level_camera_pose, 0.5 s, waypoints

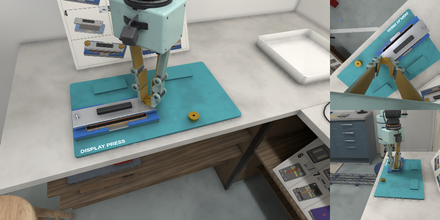R -24 390 401, 0 100 0, -86 0 51, 27. Base. Camera 461, 3 74 67, 100 -5 0
R494597350500600500414500551027 B500500500

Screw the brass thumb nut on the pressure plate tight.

R494597350500600500433501574000
